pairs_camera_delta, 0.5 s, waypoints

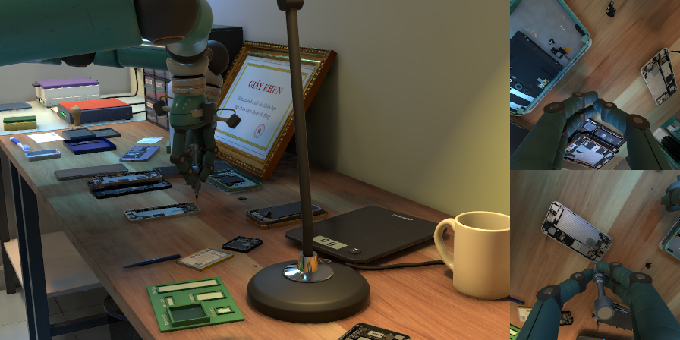R -111 8 1267, 3 97 25, 54 -22 81, 4, tips 0 -10 145, 12 9 146, -12 13 146. L -128 5 1426, -17 99 1, -34 -5 -94, 0, tips 0 6 145, 12 -4 146, -12 -3 146. Base. Camera 391, -2 -97 -25

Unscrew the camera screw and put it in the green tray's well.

R: position x=+1 y=+0 z=+3 rotation rx=+1.9 ry=+57.6 rz=+14.9 grip=-4 thumb thumb_x=+0 thumb_y=+21 thumb_z=-11 index index_x=+0 index_y=-11 index_z=-5 middle middle_x=+0 middle_y=-22 middle_z=-11 | L: position x=+0 y=+0 z=+0 thumb thumb_x=+0 thumb_y=-2 thumb_z=-2 index index_x=+0 index_y=+2 index_z=-1 middle middle_x=+0 middle_y=+1 middle_z=-1 | base forward=+0 left=+0 turn_left=+0.0
